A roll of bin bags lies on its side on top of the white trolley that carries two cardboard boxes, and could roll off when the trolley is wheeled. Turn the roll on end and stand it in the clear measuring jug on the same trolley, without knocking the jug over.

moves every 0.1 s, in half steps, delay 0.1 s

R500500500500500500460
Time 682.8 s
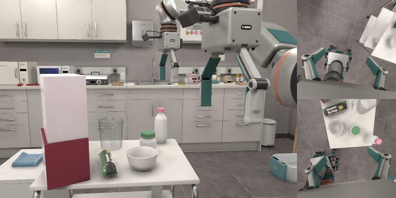C509 R517514459500600500480500598144e596451489 L533521347500600500479500598144e571466272

R492504499500496500460
R477508498500488500460
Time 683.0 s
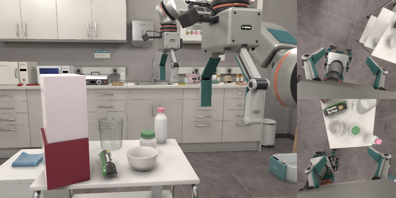C509 R517514459500600500479500598139e596451489 L533521347500600500479500598144e571466272

R459514497500478500460
R442520496502468502465
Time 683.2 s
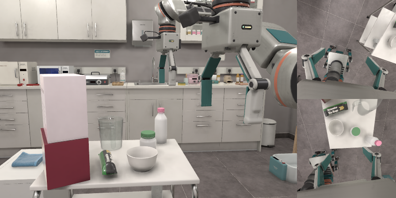C509 R514515459500600500474500597099e593452488 L533521347500600500479500598144e571466272

R433524498503460504500
R428524496503458504500
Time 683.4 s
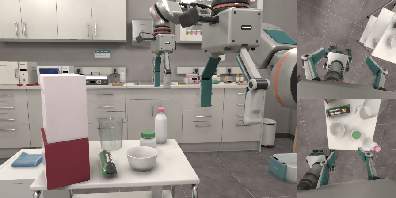C509 R508517459500600501463499593082e588453487 L533521347500600500479500598144e571466272

R429526498501456504500
R429526498501456504500
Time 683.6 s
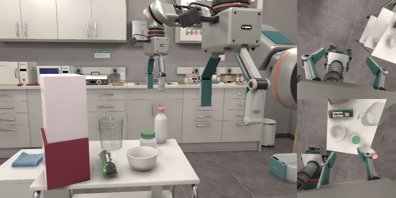C509 R502519458499600501451499587082e582455486 L533521347500600500479500598144e571466272

R429528498501456506500
R431530498501456506500
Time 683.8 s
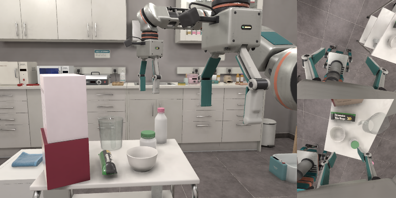C509 R496522458498600501440498580082e577458485 L533521347500600500479500598144e571466272

R432532496499456506500
R432534496499456506500
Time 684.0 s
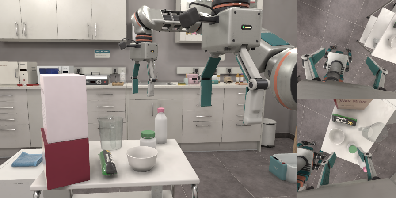C509 R488525458496600500427497569082e572460483 L533521347500600500479500598144e571466272

R433536498499456506500
R435540497499456506500
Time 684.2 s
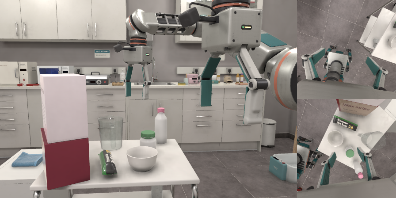C509 R482528458495600499419496558082e568463482 L533521347500600500479500598144e571466272

R437542497497456507500
R438544497497456507500
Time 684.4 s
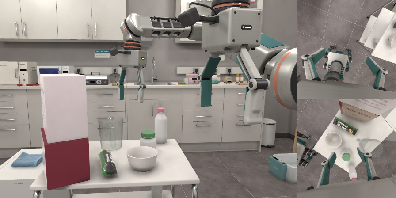C509 R478531457494600498413496550082e564467480 L533521347500600500479500598144e571466272

R443548498497456507500
R445552498497458507500
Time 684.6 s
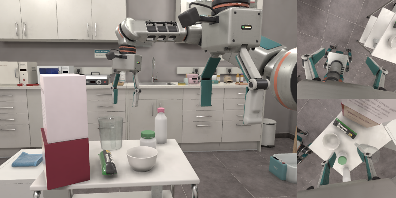C509 R473535457493600496408495538082e560470479 L533521347500600500479500598144e571466272

R449554497497458507500
R453558496497456505500
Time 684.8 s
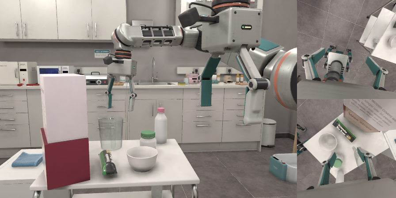C509 R468540457492600494404494526082e556474478 L533521347500600500479500598144e571466272

R457560495497456505500
R460564493495456505500
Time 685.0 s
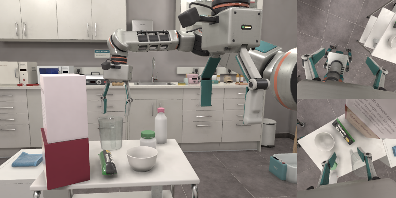C509 R465545456492599492401493513082e553478476 L533521347500600500479500598144e571466272

R466566494495456505500
R473568495495456505500
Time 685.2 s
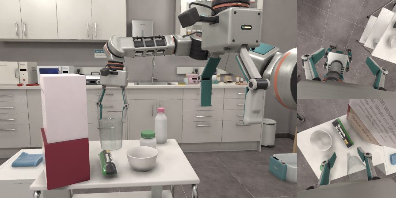C509 R461552456492599489400492496082e550482474 L533521347500600500479500598144e571466272

R479566494495460505500
R483560495494464503500
